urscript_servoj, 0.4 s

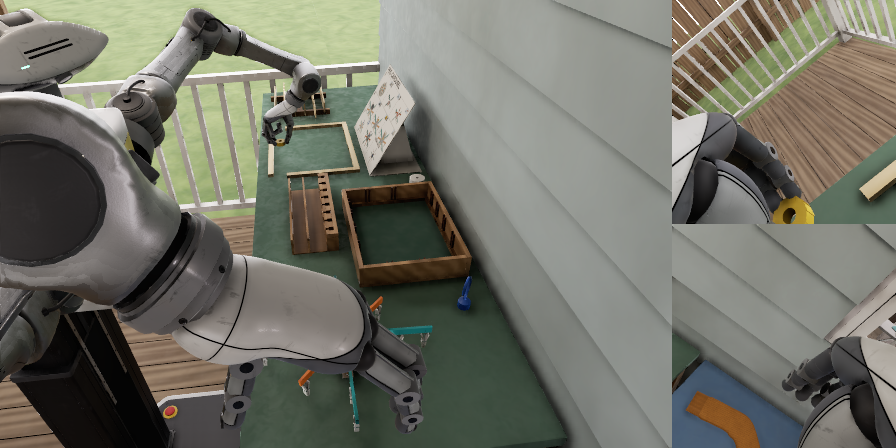R joints 5 97 43 112 99 -99 28, 443 -530 547, 0 0 -100, 100 0 0, 104, tips 9 -10 133, 25 112 135, 7 113 135, -11 113 131. L joints 86 95 -122 72 -73 94 -21, 375 682 176, 1 0 -100, 100 -8 1, 23, tips 15 -30 134, 26 -70 136, 7 -69 135, -11 -46 61. Torso joints 772. Base. Camera 451 -729 852, 6 80 -59, 99 -10 -4
servoj([0.0959, 1.6874, 0.7566, 1.9603, 1.7253, -1.7234, 0.4949]) # right
rq_move(0) # right
set_thumb([0.009, -0.010, 0.133]) # right
set_index([0.025, 0.112, 0.135]) # right
set_middle([0.007, 0.113, 0.135]) # right
set_ring([-0.011, 0.113, 0.131]) # right
servoj([1.4972, 1.6638, -2.1211, 1.2580, -1.2770, 1.6415, -0.3602]) # left
rq_move(197) # left
set_thumb([0.015, -0.030, 0.134]) # left
set_index([0.026, -0.070, 0.136]) # left
set_middle([0.007, -0.069, 0.135]) # left
set_ring([-0.011, -0.046, 0.061]) # left
set_torso([0.772])
set_base([0.000, 0.000, 0.0000])

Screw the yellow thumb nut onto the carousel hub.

servoj([1.5484, 1.6537, -2.0430, 1.4504, -1.1375, 1.7204, 0.0509]) # left
rq_move(233) # left
set_thumb([0.016, -0.042, 0.131]) # left
set_index([0.025, -0.064, 0.134]) # left
set_middle([0.006, -0.065, 0.134]) # left
set_ring([-0.011, -0.047, 0.060]) # left
set_base([0.000, 0.000, 0.0001])
